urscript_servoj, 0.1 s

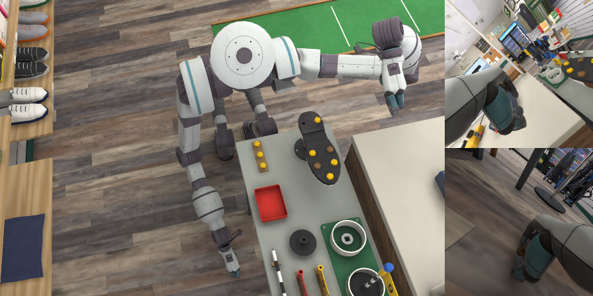R joints 49 13 -12 74 4 -35 14, 746 -232 -1, 4 0 -100, 100 0 4, 20, tips 24 30 133, 25 86 135, 9 54 93. L joints 128 69 -15 121 80 -105 22, 620 414 1055, 37 10 -92, -91 23 -34, 13, tips 24 -35 133, 26 -82 135, 9 -54 93. Torso joints 48. Base. Camera 1260 -234 2255, -48 5 -88, 25 97 -8
servoj([0.8542, 0.2188, -0.2180, 1.2946, 0.0701, -0.6095, 0.2504]) # right
rq_move(212) # right
set_thumb([0.024, 0.030, 0.133]) # right
set_index([0.025, 0.086, 0.135]) # right
set_middle([0.009, 0.054, 0.093]) # right
servoj([2.2303, 1.2070, -0.2564, 2.1036, 1.4011, -1.8378, 0.3780]) # left
rq_move(227) # left
set_thumb([0.024, -0.035, 0.133]) # left
set_index([0.026, -0.082, 0.135]) # left
set_middle([0.009, -0.054, 0.093]) # left
set_torso([0.048])
set_base([0.000, 0.000, 0.0000])

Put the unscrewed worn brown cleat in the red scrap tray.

servoj([0.8507, 0.2273, -0.2275, 1.3061, 0.0655, -0.6122, 0.2667]) # right
rq_move(237) # right
set_thumb([0.025, 0.040, 0.131]) # right
set_index([0.027, 0.077, 0.132]) # right
set_middle([0.009, 0.054, 0.089]) # right
servoj([2.2352, 1.2049, -0.2581, 2.1019, 1.4009, -1.8408, 0.3779]) # left
set_index([0.026, -0.081, 0.135]) # left
set_torso([0.047])
set_base([0.000, 0.000, -0.0002])
